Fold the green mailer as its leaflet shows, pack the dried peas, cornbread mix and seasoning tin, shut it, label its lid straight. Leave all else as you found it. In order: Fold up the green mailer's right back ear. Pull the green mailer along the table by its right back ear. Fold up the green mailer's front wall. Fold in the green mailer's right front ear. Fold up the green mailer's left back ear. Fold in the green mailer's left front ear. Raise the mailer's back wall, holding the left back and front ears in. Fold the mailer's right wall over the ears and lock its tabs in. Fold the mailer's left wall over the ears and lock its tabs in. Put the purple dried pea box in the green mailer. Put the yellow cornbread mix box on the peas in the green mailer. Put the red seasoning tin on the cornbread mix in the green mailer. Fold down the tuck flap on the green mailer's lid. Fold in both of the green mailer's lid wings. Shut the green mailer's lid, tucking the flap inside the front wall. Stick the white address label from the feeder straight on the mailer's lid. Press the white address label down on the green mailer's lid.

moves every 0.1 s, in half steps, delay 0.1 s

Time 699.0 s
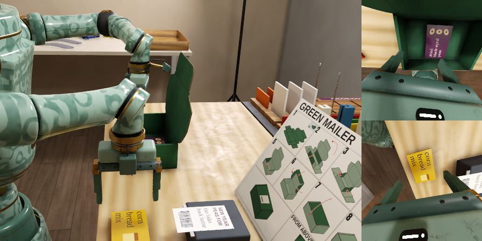C523 R478619408499600500598500518106e426552358 L470609526502600496490497401080e432551590

R498514501 L444504612497548499490
L442504613497548499500
L445504610497548499480
L450504599499544498500
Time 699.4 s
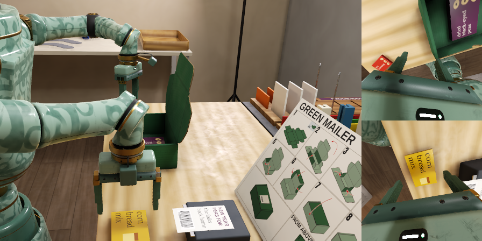C523 R478621408500600500598500518106e426553358 L458609550502600492455494411050e412556610

L457502585499536498500
L469502563500526500500
L480502539500516500500
L490502518501508502500
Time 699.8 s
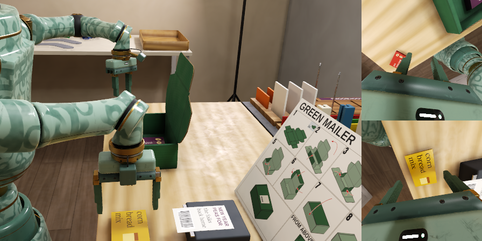C523 R478621408500600500598500518106e426553358 L451610564502600491437494422050e397557618

hold
hold
L498500501500500500500
hold
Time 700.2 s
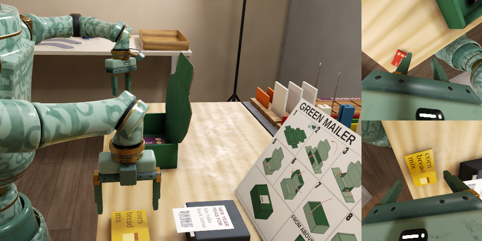C523 R478621408500600500598500518106e426553358 L451610564502600491436494423050e397557618

hold
R500522500
R501544502
R502550503
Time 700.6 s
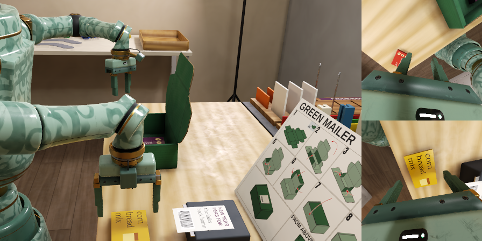C523 R478626408500600500598500518106e427554358 L451610565502600491436494423050e397557619

R501544502 L500498500
R498538501
R500532500500498500484
R500520500
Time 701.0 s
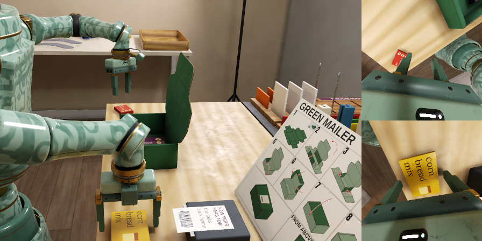C523 R478635409500600500598500519090e430556360 L451610565502600491436494423050e397557618

R498508501502500499486
hold
R499498498
hold
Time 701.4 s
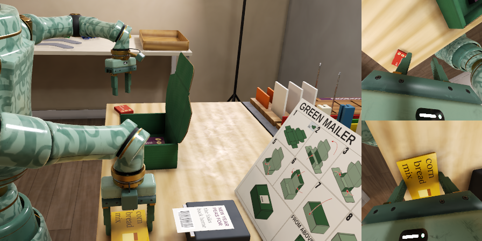C523 R478636409500600500598500519079e430556360 L451610565502600491436494423050e397557618

R500500500
R498498501
R498494501
R500478500e500486500
R500462500e496482498
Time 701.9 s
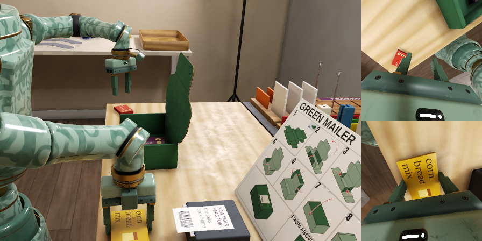C523 R478634409500600500598500519079e429555360 L451610564501600491436494423050e397557618

R500456500e493490497
R498458501
R497474499
R500490500
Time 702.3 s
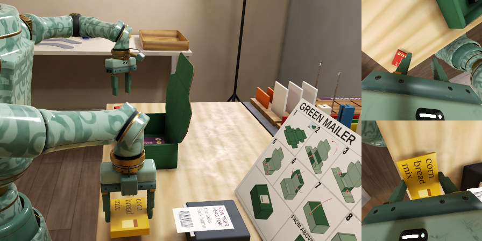C523 R478626409500600500598500519079e428553359 L451610565502600491436494423050e397557618

hold
R500498500
R499492498
R498458501
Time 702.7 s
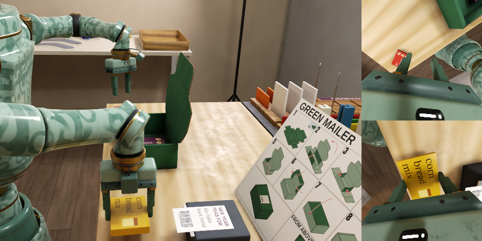C523 R478626409500600500598500519079e428553358 L451610565501600491436494423050e397557618

R500426507500504500500
R498428530500518500500
R499448558500534500500
R501470587498550501500
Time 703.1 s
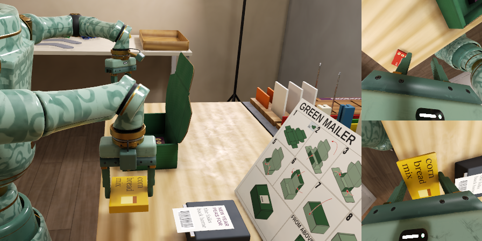C523 R478612415501600500600499505079e430549360 L451610564502600491437494423050e397557618

R501488609498564501500e576464555 L500500500
R499494617500570500500
R499494617503570501500
R499496617503570501500
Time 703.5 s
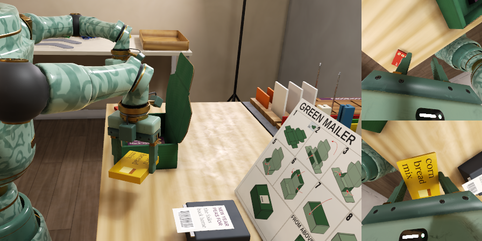C523 R478610440500600499590500457079e447542375 L451610564501600491437494423050e397557618

R499496617502570499500
R499496617502568499500
R499496617503566501500e548464607
R501496616503558501500
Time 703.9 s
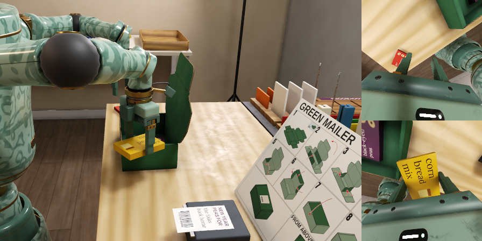C523 R478610465500600499557500418079e460535397 L451610564501600491437494423050e397557618

R503498615502548499500
R501498616502538499500
R502500613502530499500
R503504608502524499500
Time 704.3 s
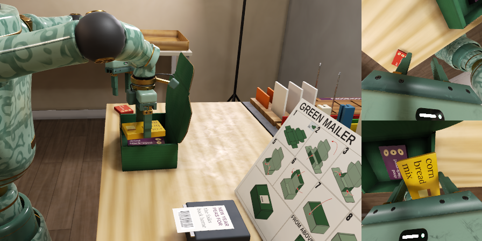C523 R478610490500600499529499404079e465531422 L451610565502600491437494423050e397557618

R502510596502520499500
R501530568502514499500
R501552538503508501500
R503564515
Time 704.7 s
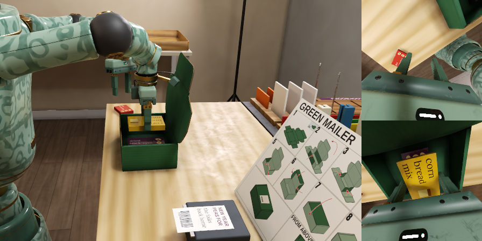C523 R478617506500600499518499402079e466536438 L451610565502600491436494423050e397557618

R502566503502500499500
R502554499
R501534497
R499516498
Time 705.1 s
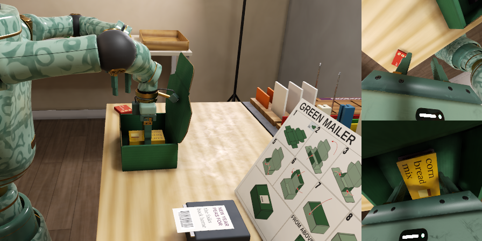C523 R478628506500600500518500402079e467544440 L451610565502600491436494423050e397557618

R499506498502500499515
hold
hold
hold
hold
